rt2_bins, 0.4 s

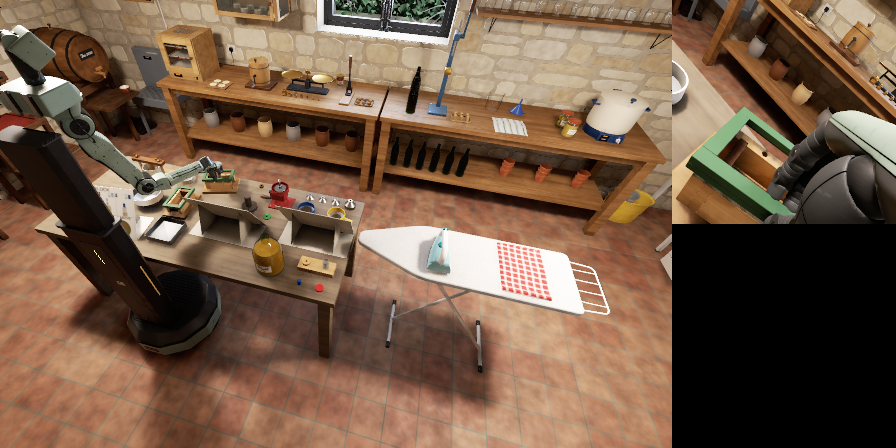R 608 -182 116, 11 2 -99, 95 31 11, 11, tips 20 40 148, 30 70 150, 8 69 150, -14 51 67. Base. Camera -851 -1315 1447, 68 15 -72, 24 -97 3

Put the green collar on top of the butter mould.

0 127 128 121 128 130 126 255 128 128 128 128 128 128 128 128 128 128 128 128 128 128 128
